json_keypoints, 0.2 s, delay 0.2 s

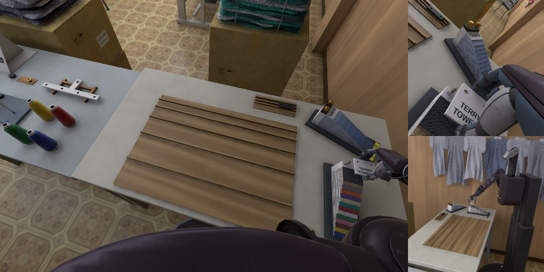R 284 -501 894, -1 1 -100, 94 -35 -1, 48, tips 12 8 105, 20 68 106, 5 69 105, -9 36 47, -18 35 43. Base. Head -3 60. Camera 116 -7 1426, 50 -2 -87, -5 -100 0
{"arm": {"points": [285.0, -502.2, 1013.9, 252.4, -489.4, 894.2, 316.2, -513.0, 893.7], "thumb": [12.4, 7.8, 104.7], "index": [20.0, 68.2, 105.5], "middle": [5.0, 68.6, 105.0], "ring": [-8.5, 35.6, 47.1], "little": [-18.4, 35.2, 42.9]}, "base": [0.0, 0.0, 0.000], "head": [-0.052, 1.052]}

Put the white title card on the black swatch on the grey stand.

{"arm": {"points": [291.4, -489.5, 1008.4, 265.9, -481.0, 888.5, 315.5, -499.9, 888.4], "thumb": [12.8, 17.0, 104.5], "index": [19.2, 62.5, 105.1], "middle": [4.9, 64.0, 104.9], "ring": [-8.8, 34.9, 47.6], "little": [-18.0, 34.8, 42.9]}, "base": [0.0, 0.0, 0.001]}
